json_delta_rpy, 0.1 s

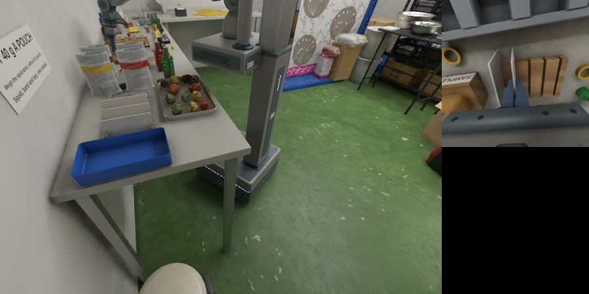R 736 312 878, 10 14 -99, -81 58 0, 2. Base. Camera -574 931 1236, 46 -59 -66, -78 -62 0

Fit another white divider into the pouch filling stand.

{"arm": {"position": {"x": -1.0, "y": 0.5, "z": 19.3}, "grip": 0.00}}
